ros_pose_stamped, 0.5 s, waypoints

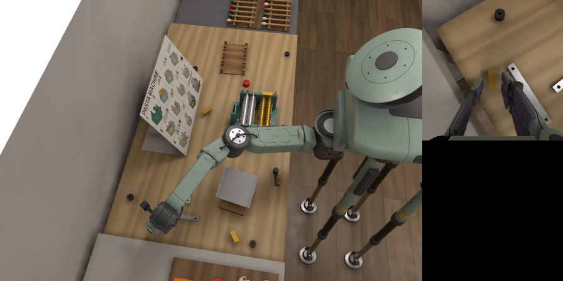R 810 370 47, 28 -19 -94, -55 -84 0, 36. Base. Camera 509 809 1387, 10 -52 -85, -99 -15 -2
pose: {position: {x: 0.8105, y: 0.3700, z: 0.0466}, orientation: {x: 0.944, y: -0.280, z: 0.165, w: 0.049}}
gripper: {position: 0.0356}
base: {forward: 0.0000, left: 0.0000, turn_left: 0.000}

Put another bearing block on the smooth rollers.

pose: {position: {x: 0.8144, y: 0.3677, z: 0.0340}, orientation: {x: 0.944, y: -0.280, z: 0.166, w: 0.049}}
